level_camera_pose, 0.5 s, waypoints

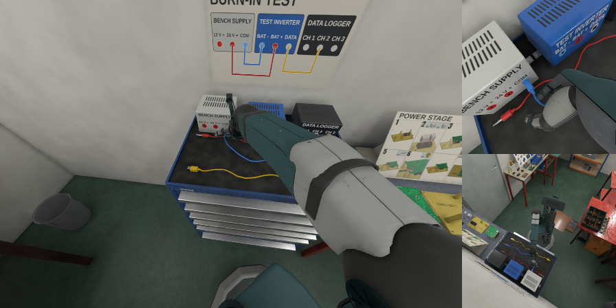R -35 428 459, -73 59 34, 68 59 44, 20, tips 15 22 124, 15 72 125, 7 44 75. Base. Head 55 50. Camera 1441, 0 77 64, 100 0 0
R491607365427559534568559544020t500500500i500500500m500500500 B500500500 E500500

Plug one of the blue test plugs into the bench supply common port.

R485607364439579508549530582072t501466499i500534499 B500500499 E499500
